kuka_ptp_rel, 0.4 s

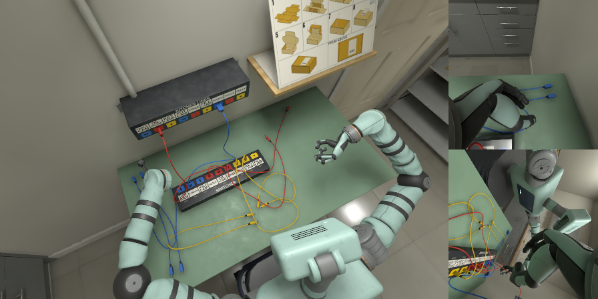R joints 45 90 9 105 -54 95 33, 453 -251 1077, 56 66 -50, -77 64 0, 13, tips 14 21 91, 14 58 92, 5 36 62. L joints 130 75 -108 89 -121 92 -38, 677 337 950, 67 -20 -72, 30 -81 50, 22, tips 13 -22 104, 17 -57 105, 3 -57 105. Torso joints 108. Base. Camera 249 180 1806, 43 -18 -88, -43 -90 -3

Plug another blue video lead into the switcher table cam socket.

R: PTP_REL {A1 -0.04, A2 0.01, A3 0.06, A4 0.01, A5 0.01, A6 0.00, A7 0.01}
R: GRIP(13.2)
L: PTP_REL {A1 -2.64, A2 -7.85, A3 -9.98, A4 -3.91, A5 -18.26, A6 -2.88, A7 -2.58}
L: GRIP(22.7)
